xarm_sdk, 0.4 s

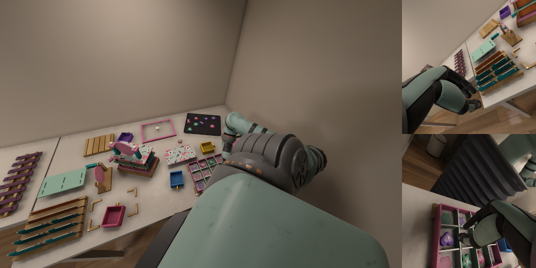R 112 -426 70, 0 0 -100, -25 97 -1, 3, tips 13 28 104, 13 51 105, 5 36 62. L 422 238 196, 0 0 -100, -93 38 0, 14, tips 13 -26 105, 17 -52 106, 3 -52 106. Base. Head -59 46. Camera 63 -70 638, 31 -59 -75, -85 -52 5
right.set_servo_cartesian([112.3, -425.8, 70.0, -179.7, 0.1, -165.5])
right.set_gripper_position(30)
right.move_thumb(12.5, 28.0, 104.2)
right.move_index(13.2, 50.5, 105.4)
right.move_middle(5.3, 36.3, 62.3)
left.set_servo_cartesian([422.3, 238.2, 195.6, -179.8, 0.2, -112.2])
left.set_gripper_position(143)
left.move_thumb(12.9, -26.0, 104.9)
left.move_index(17.4, -52.2, 106.0)
left.move_middle(3.4, -52.3, 105.6)
base.move(0.0, 0.0, 0.0)
head.move(-58.7, 46.4)

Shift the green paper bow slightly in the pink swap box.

right.set_servo_cartesian([119.3, -385.8, 82.4, -180.1, 0.4, -150.6])
right.set_gripper_position(4)
right.move_thumb(12.6, 33.6, 104.2)
right.move_index(14.3, 42.7, 105.0)
right.move_middle(5.3, 36.2, 62.3)
left.set_servo_cartesian([422.4, 238.3, 195.5, -179.9, 0.1, -112.2])
left.set_gripper_position(148)
left.move_thumb(12.9, -25.8, 104.9)
left.move_index(17.4, -52.9, 106.0)
head.move(-58.6, 46.4)
